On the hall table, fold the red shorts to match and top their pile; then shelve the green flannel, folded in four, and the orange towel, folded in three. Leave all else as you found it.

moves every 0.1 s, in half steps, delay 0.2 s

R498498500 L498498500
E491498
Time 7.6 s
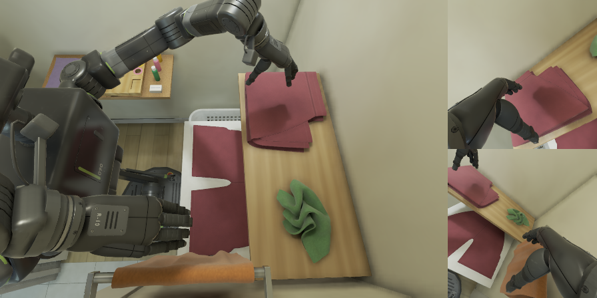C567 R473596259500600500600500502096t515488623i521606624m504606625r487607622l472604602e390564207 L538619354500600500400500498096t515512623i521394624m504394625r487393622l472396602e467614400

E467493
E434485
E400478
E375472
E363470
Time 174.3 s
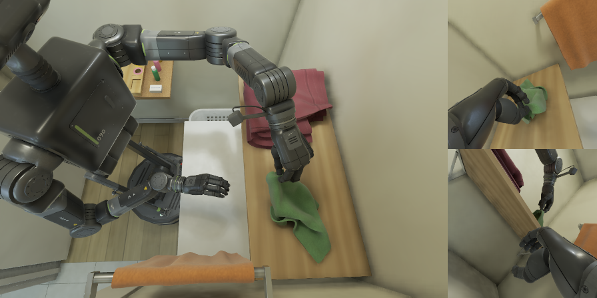C567 R505691292586545476548413511045t515517624i521577625m504577625r487577622l472579610e382700264 L543629288509597479458523588000t518459623i525443626m507448623r490457556l478458551e503617387

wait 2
R498500500 L496490503
L494482503500498500500
R498504500 L493474505
R498506500 L489468506498498498500
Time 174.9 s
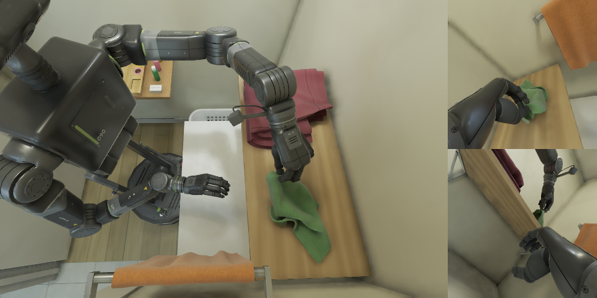C567 R505692292586545476548413511045t515517624i521577625m504577625r487577622l472579610e382700264 L543627289509597479458523588000t518459623i525443626m507448623r490457556l478458551e503617387

R498508500 L487460508498498498500
R496508501 L486456511498496498500
R496510501 L484454511498496498500
R498510500 L482454511
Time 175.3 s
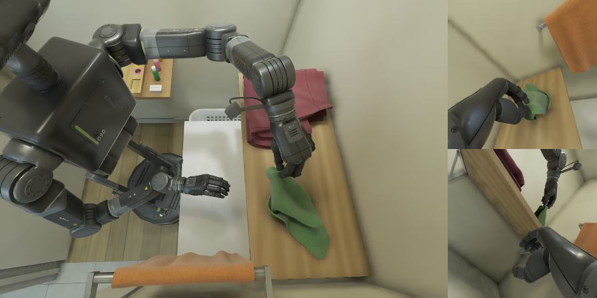C567 R505693292586545476548413511045t515517624i521577625m504577625r487577622l472579610e382700264 L541621290510597478457524587000t518459623i525443626m507448623r490457556l478458551e503615388

R498508500 L480458512500496498500
R498508500 L478460512500496498500
R498508500 L478464512498496498500
R498508500 L478466512
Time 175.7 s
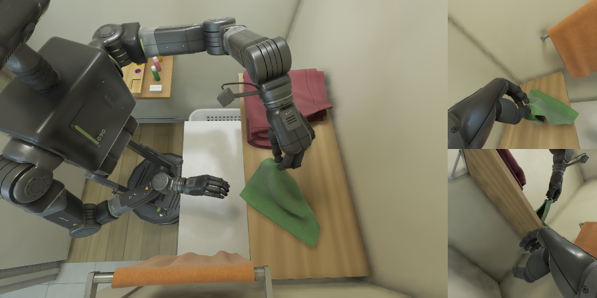C567 R505695292586545476548413510045t515517624i521577625m504577625r487577622l472579610e382700264 L537612292513597477454526585000t518459623i525443626m507448623r490457556l478458551e502610390

R498508500 L476468512498498498500
R498508500 L474470513498496498500
R498508500 L472474515498496498500
R500508498 L470474515498498498500e496484521
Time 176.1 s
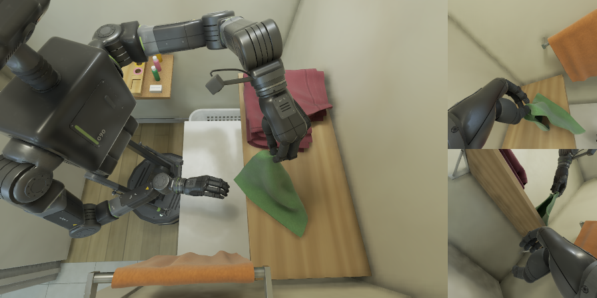C567 R505697292586545476548413511045t515517624i521577625m504577625r487577622l472579610e382700264 L534607294514596476453528584000t518459623i525443626m507447624r490457556l478458551e502608392

R500508498 L466474514498498498500
R498506498 L462474515498498498500
R498506498 L460476515496498499500
R497508496 L458476516496498499500
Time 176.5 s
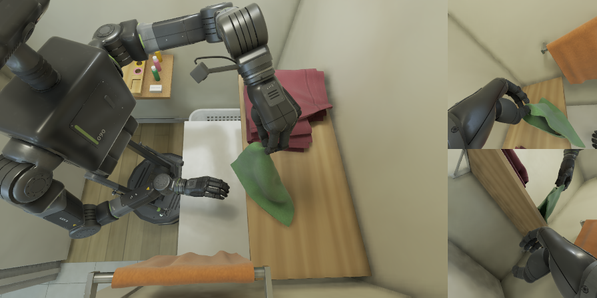C567 R505699291586545475548413511045t515517624i521577625m504577625r487577622l472579610e382700264 L527601298516595474452530582000t518459623i525443626m507447624r490457556l478458551e501604396

R499508496 L456478516498498498500
R499506496 L456478516498496498500
R499506496 L456480518498496498500
R499506496 L456482518498498498500
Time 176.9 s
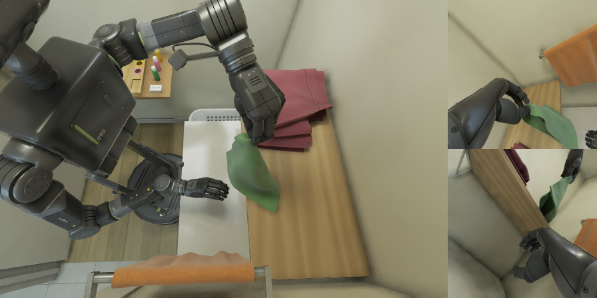C567 R505701291586545476548413511045t515517624i521577625m504577625r487577622l472579610e382700263 L520597301517595472451533581000t517459623i525443626m507447624r490457556l478458551e500603399

R499506494 L457484520496498499500
R499506494 L461488521496498499500
R499506496 L463490521497498496500
R499504496 L467494522498498498500
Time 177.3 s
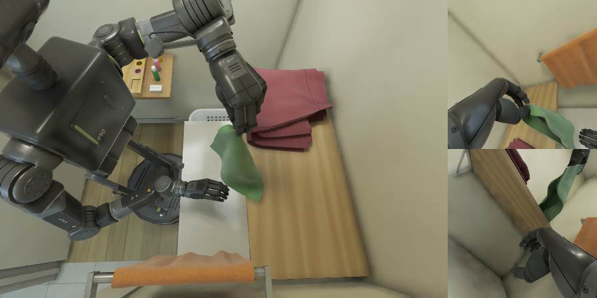C567 R505703290586545476548413510045t515517624i521577625m504577625r487577622l472579610e382700262 L512594304519594470449535579000t517458623i525443626m507447624r490457556l478458551e499601403

R499504496 L472496523498498498500m498509496
R499504494 L474498527e493500530
R499504496 L477500529498500498500e491500532
R499502496 L477504530i496515494e492506534
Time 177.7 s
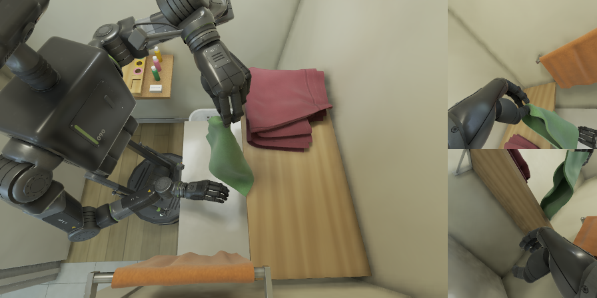C567 R505704289586545476548413511045t515517624i521577625m504577625r487577622l472579610e382700261 L506594309521593469449538577000t517458623i525443626m506450623r490457556l478458551e498601407

R497502496 L477506532498500498500e492510534
R499504496 L478508534e490510536
R499504496 L480510536
R499504496 L480512538500500500500
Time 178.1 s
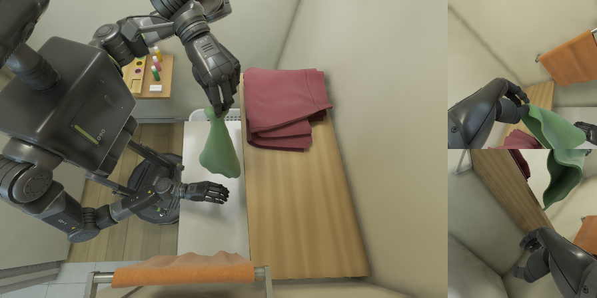C567 R505705288586545476548413511045t515517624i521577625m504577625r487577622l472579610e382699260 L501595316522592467449540576000t517457623i525442626m505454621r490457556l478458551e496602415

R499502494 L483514540498500498500
R499502494 L485516539
L486516537
R499502496 L489514530500502500500
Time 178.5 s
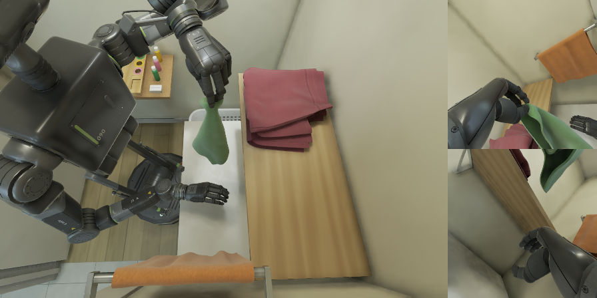C567 R505706287586545476548413511045t515517624i521577625m504577625r487577622l472579610e382699260 L498597323523591466449541576000t517457623i525442626m505454621r490457556l478458551e494604422

L492512524
L495508517
L497504509500500500500
hold
